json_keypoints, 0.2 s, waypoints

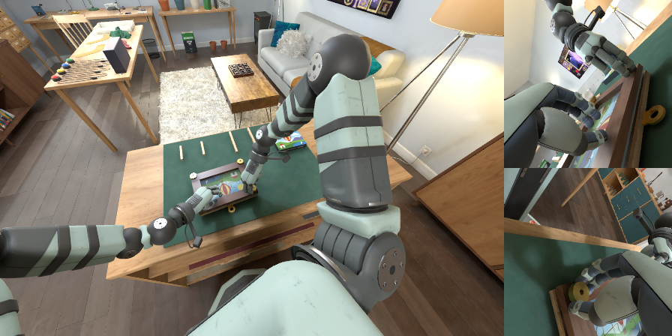R 387 -226 56, 0 0 -100, -36 93 0, 16, tips 10 25 104, 21 55 105, 5 53 105, -9 36 47. L 421 -94 62, 22 -52 -82, -32 76 -57, 12, tips 13 -27 104, 20 -52 105, 5 -52 105, -8 -34 56. Base. Head -34 52. Camera 117 -41 600, 51 -34 -79, -56 -83 0
{"right": {"points": [386.6, -225.2, 176.4, 393.5, -242.6, 56.5, 380.3, -208.6, 56.3], "thumb": [10.2, 24.8, 104.5], "index": [20.8, 54.8, 105.2], "middle": [4.9, 52.8, 104.6], "ring": [-8.7, 35.9, 47.2]}, "left": {"points": [394.0, -30.9, 160.7, 415.7, -81.4, 52.8, 426.0, -106.0, 71.3], "thumb": [12.9, -27.3, 104.2], "index": [20.0, -52.4, 105.1], "middle": [5.0, -52.3, 105.5], "ring": [-8.2, -34.1, 55.7]}, "base": [0.0, 0.0, 0.000], "head": [-0.588, 0.911]}

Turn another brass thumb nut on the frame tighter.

{"right": {"points": [385.8, -226.4, 176.3, 392.7, -245.6, 56.4, 378.3, -208.3, 56.3], "thumb": [10.0, 22.4, 104.6], "index": [21.1, 56.9, 105.4], "middle": [4.7, 54.8, 104.2]}, "left": {"points": [393.9, -31.9, 155.0, 413.4, -75.5, 42.4, 428.6, -111.7, 69.1], "thumb": [11.8, -12.8, 106.0], "index": [19.8, -52.3, 105.2], "middle": [5.0, -52.6, 105.1], "ring": [-8.2, -34.2, 56.0]}}
